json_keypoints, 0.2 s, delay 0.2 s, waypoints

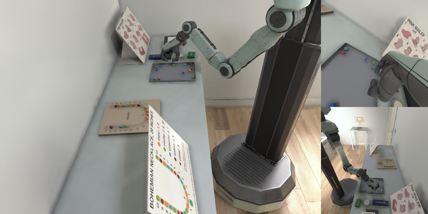R 188 -622 52, 1 0 -100, 57 -82 1, 12, tips 22 35 129, 23 78 131, 8 52 89, -13 49 80. Base. Camera 1071 451 859, -44 -62 -65, -77 63 -8
{"arm": {"points": [187.8, -621.2, 171.7, 179.4, -608.7, 51.6, 197.5, -634.6, 51.8], "thumb": [21.9, 34.6, 128.5], "index": [23.4, 78.2, 130.5], "middle": [8.1, 52.4, 89.3], "ring": [-13.0, 48.6, 79.6]}, "base": [0.0, 0.0, 0.000]}

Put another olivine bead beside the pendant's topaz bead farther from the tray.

{"arm": {"points": [149.3, -631.0, 169.7, 139.7, -618.8, 49.6, 159.4, -643.4, 49.7], "thumb": [22.0, 34.6, 129.1], "index": [23.4, 77.4, 130.4], "middle": [8.1, 52.4, 89.4], "ring": [-13.1, 48.6, 79.7]}, "base": [0.3, 0.1, 0.000]}
